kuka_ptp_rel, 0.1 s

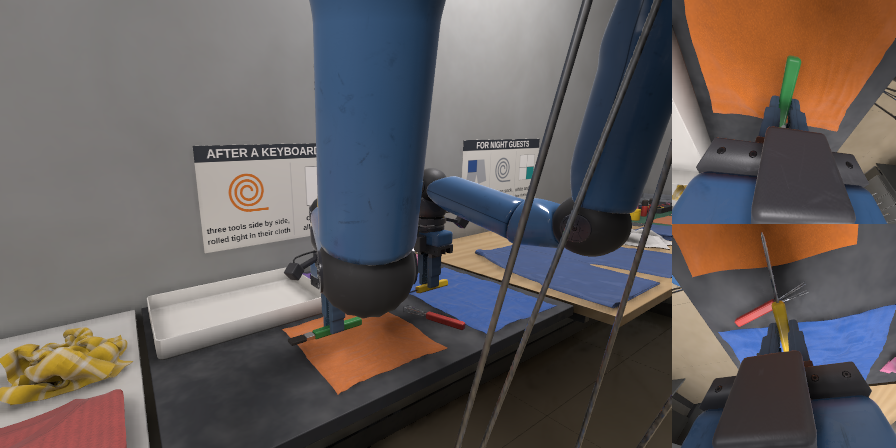R joints -2 2 102 0 -104 -88, 446 -204 87, 0 0 -100, 100 -1 0, 16. L joints -23 7 91 0 -97 -67, 445 58 53, 0 0 -100, -100 1 0, 15. Torso joints 767. Base. Camera -127 381 388, 84 -50 -20, -51 -86 -4

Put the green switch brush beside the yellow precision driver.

R: GRIP(13.1)
L: PTP_REL {A1 -1.77, A2 1.81, A3 -2.39, A4 -0.25, A5 0.43, A6 2.27}
L: GRIP(12.8)
